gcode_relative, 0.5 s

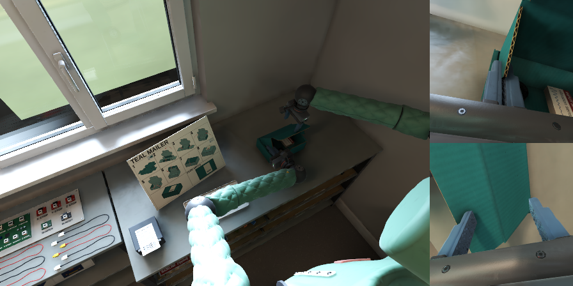R 816 -284 216, 13 3 -99, 97 22 13, 72. L 791 -176 92, 96 23 -15, 24 -97 4, 2. Base. Camera 112 257 1180, 58 -13 -80, -26 -96 -4

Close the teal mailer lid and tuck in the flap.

T1 G91 G1 X-5.8 Y-1.1 Z-35.7 A0.5 B-1.4 C-0.1 S76.3
T2 G91 G1 X0.1 Y0.4 Z0.0 A0.0 B0.0 C0.0 S0.0
